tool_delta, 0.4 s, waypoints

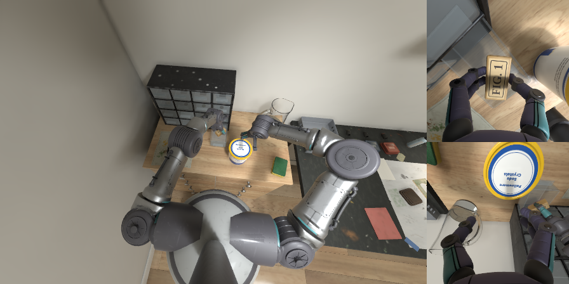R 162 552 321, 4 94 34, -100 4 -1, 58, tips 0 -35 96, 8 34 97, -8 35 97. L 40 662 420, 20 97 16, 62 0 -78, 23, tips 0 17 95, 8 -18 96, -8 -18 96. Camera 1560, 0 88 47, 100 0 0

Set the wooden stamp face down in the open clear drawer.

R500500501t500500500i500500500m500500500 L487499547500500500485t500488496i500510497m500512496
